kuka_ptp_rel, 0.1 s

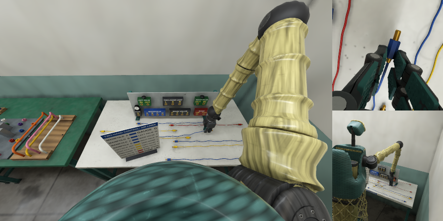R joints 123 33 -11 121 70 12 1, 493 -483 76, -2 -7 -100, -97 26 0, 14. Torso joints 828. Base. Head -16 49. Camera 125 -23 874, 63 -18 -75, -28 -96 0

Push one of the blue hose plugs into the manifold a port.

PTP_REL {A1 -0.22, A2 -1.50, A3 1.83, A4 0.50, A5 1.06, A6 0.76, A7 1.16}
GRIP(0.0)
